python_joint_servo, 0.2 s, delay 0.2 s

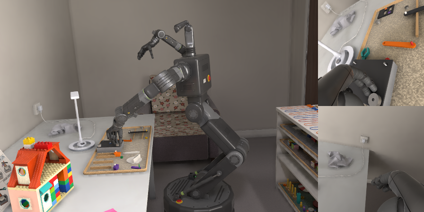R joints 106 61 -63 102 -82 83 -133, 460 -225 479, -5 41 -91, 99 12 0, 96, tips 15 -12 123, 21 106 124, 4 106 125, -13 107 122, -28 104 102. L joints 74 101 -107 95 131 -30 -65, 306 536 57, -2 1 -100, -89 46 2, 34, tips 15 -22 124, 24 -71 126, 7 -71 125, -10 -40 65, -21 -39 60. Torso joints 282. Base. Camera -648 1992 696, 41 -88 -24, -91 -40 -7
right.servo_j([1.846, 1.061, -1.096, 1.780, -1.425, 1.452, -2.316])
right.gripper.move(0.096)
right.move_thumb(0.015, -0.012, 0.123)
right.move_index(0.021, 0.106, 0.124)
right.move_middle(0.004, 0.106, 0.125)
right.move_ring(-0.013, 0.107, 0.122)
right.move_little(-0.028, 0.104, 0.102)
left.servo_j([1.292, 1.762, -1.861, 1.665, 2.281, -0.529, -1.129])
left.gripper.move(0.034)
left.move_thumb(0.015, -0.022, 0.124)
left.move_index(0.024, -0.071, 0.126)
left.move_middle(0.007, -0.071, 0.125)
left.move_ring(-0.010, -0.040, 0.065)
left.move_little(-0.021, -0.039, 0.060)
torso.move(0.282)
base.move(0.000, 0.000, 0.000)

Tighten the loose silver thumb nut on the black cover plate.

right.servo_j([1.841, 1.063, -1.097, 1.782, -1.427, 1.448, -2.316])
left.servo_j([1.124, 1.802, -1.762, 1.805, 1.824, -0.275, -0.410])
left.move_index(0.024, -0.071, 0.125)
left.move_little(-0.021, -0.039, 0.059)
torso.move(0.283)
